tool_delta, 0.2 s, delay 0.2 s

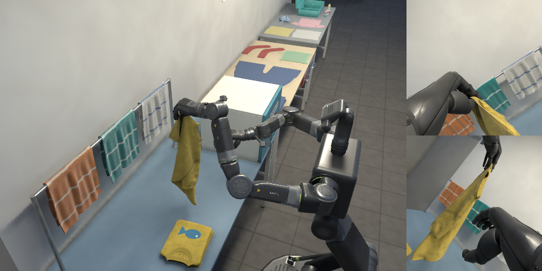R 77 1054 1374, -68 73 -11, -72 -68 -12, 62, tips 15 9 124, 21 85 125, 4 86 125, -13 86 122, -28 88 109. L -109 805 1292, -44 82 38, 71 57 -41, 0, tips 12 -45 123, 22 -50 126, 4 -53 127, -13 -47 122, -28 -49 109. Base. Camera 1439, -1 58 82, 100 2 0

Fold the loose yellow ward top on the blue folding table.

R499502500500502504501t500500500i500500500m500500500r500500500l500500500 L500500500t509458473i496527485m502517491r500499500l500499500 B500500500
